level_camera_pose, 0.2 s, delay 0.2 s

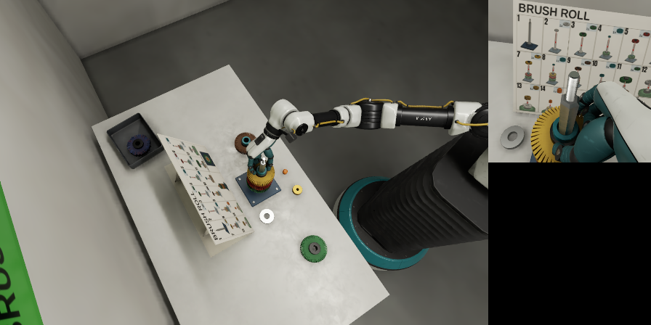R 83 969 355, 15 87 -48, -96 0 -29, 24, tips 16 20 124, 15 72 125, 6 45 63, -10 43 56, -22 41 51. Base. Camera 1145, 2 93 37, 100 -2 0
R521742339515587452404500471024t500500500i500500500m500500500r500500500l500500500 B500500500

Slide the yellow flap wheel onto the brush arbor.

R521745339515587452404500471008t501510498i501491498l501500500
